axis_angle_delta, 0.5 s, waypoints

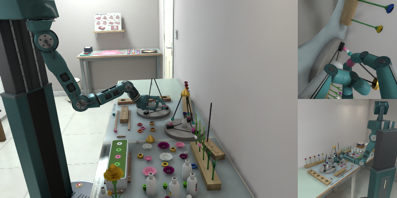R 513 355 89, 90 33 -30, 34 -10 93, 22, tips 0 29 104, 14 8 149, -12 7 154. Base. Camera 951 -783 620, -39 85 -36, 91 41 -3

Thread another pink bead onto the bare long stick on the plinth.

position: -2.1 -0.9 -0.6; rotation: 0.61 0.48 -0.63 19.0; gripper: 0.8; thumb: 0.0 0.1 0.1; index: -0.4 -0.2 -0.2; middle: 0.6 -0.4 -0.3
base: 0.0 0.0 0.0
